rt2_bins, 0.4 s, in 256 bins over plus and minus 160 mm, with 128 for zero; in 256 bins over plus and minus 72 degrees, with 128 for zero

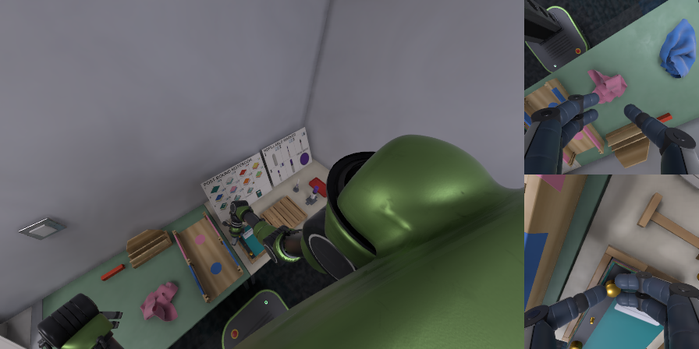R 468 -178 805, 0 -2 -100, 54 -84 1, 9, tips 0 -14 128, 12 12 130, -12 12 131. L 402 342 1085, 0 0 -100, 57 82 0, 32, tips 0 25 145, 12 -24 147, -12 -24 147. Base. Head -39 50. Camera 93 -48 1814, 50 -40 -77, -62 -78 0

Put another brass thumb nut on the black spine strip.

0 128 128 128 128 128 37 255 128 128 128 128 128 128 128 128 128 128 128 128 128 128 128 191 128 128 128 128 128 128 128 128 128 128 128 128 128 128
